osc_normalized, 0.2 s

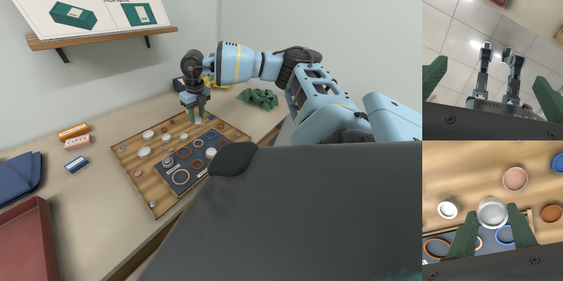R 478 -460 82, 1 1 -100, -29 -96 -1, 37. L 345 123 320, 0 0 -100, 0 -100 0, 110. Base. Head -60 45. Camera 179 -70 436, 36 -61 -71, -86 -51 0

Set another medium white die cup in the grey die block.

[-0.266, 0.042, -0.006, 0.000, 0.000, 0.000, 0.39, 0.000, 0.000, 0.000, 0.000, 0.000, 0.000, -1.00, 0.000, 0.000, 0.000, 0.000, 0.000]
